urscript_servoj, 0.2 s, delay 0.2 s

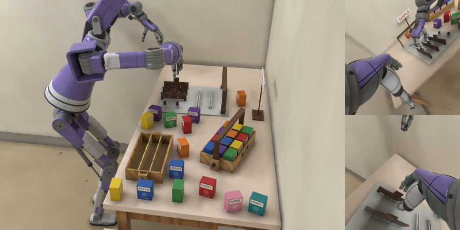R joints 124 16 -107 91 103 -39 -8, 484 118 114, 0 1 -100, 20 98 1, 38, tips 15 20 124, 23 73 125, 6 73 125, -10 40 66. L joints 98 112 -59 131 106 -60 -2, 344 362 225, 0 0 -100, -92 39 0, 96, tips 15 12 123, 21 -106 124, 4 -106 125, -13 -107 122. Torso joints 432. Base. Camera 403 -1853 1064, 3 85 -53, 100 -3 0
servoj([2.1721, 0.2719, -1.8592, 1.5926, 1.8044, -0.6733, -0.1339]) # right
rq_move(155) # right
set_thumb([0.015, 0.020, 0.124]) # right
set_index([0.023, 0.073, 0.125]) # right
set_middle([0.006, 0.073, 0.125]) # right
set_ring([-0.010, 0.040, 0.066]) # right
servoj([1.7176, 1.9633, -1.0310, 2.2802, 1.8492, -1.0479, -0.0417]) # left
rq_move(0) # left
set_thumb([0.015, 0.012, 0.123]) # left
set_index([0.021, -0.106, 0.124]) # left
set_middle([0.004, -0.106, 0.125]) # left
set_ring([-0.013, -0.107, 0.122]) # left
set_torso([0.432])
set_base([0.000, 0.000, 0.0000])

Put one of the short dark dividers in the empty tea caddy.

servoj([2.1095, 0.2011, -1.8329, 1.4880, 1.8369, -0.6954, -0.2410]) # right
rq_move(154) # right
set_index([0.023, 0.073, 0.126]) # right
set_ring([-0.010, 0.040, 0.065]) # right
servoj([1.7166, 1.9646, -1.0368, 2.2796, 1.8492, -1.0432, -0.0449]) # left
set_torso([0.434])
set_base([0.000, 0.000, -0.0001])
